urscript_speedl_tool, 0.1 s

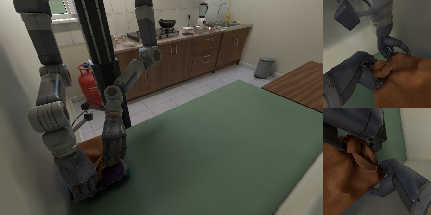R -271 466 226, -45 89 -6, 82 38 -42, 57, tips 15 11 124, 21 85 125, 4 83 125, -13 83 122, -27 85 110. L -193 452 304, -6 87 -49, -30 45 84, 44, tips 15 -14 124, 21 -73 126, 4 -73 125, -12 -73 122, -28 -75 109. Base. Camera 1354, -1 61 79, 100 2 0

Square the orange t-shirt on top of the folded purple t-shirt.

speedl(in_tool([-0.007, 0.008, -0.007, -0.09, -0.04, 0.03]), a=5) # right
rq_move(77) # right
set_thumb([0.000, 0.000, 0.000]) # right
set_index([0.000, 0.000, 0.000]) # right
set_middle([0.000, 0.010, 0.000]) # right
set_ring([0.000, 0.011, 0.000]) # right
set_little([-0.001, 0.009, 0.000]) # right
speedl(in_tool([0.005, -0.016, -0.001, 0.10, 0.04, 0.00]), a=5) # left
rq_move(120) # left
set_thumb([-0.001, 0.014, 0.000]) # left
set_index([0.000, -0.016, 0.001]) # left
set_middle([0.000, -0.015, 0.000]) # left
set_ring([0.000, -0.015, 0.000]) # left
set_little([0.000, -0.011, 0.000]) # left
set_base([0.000, 0.000, 0.00])
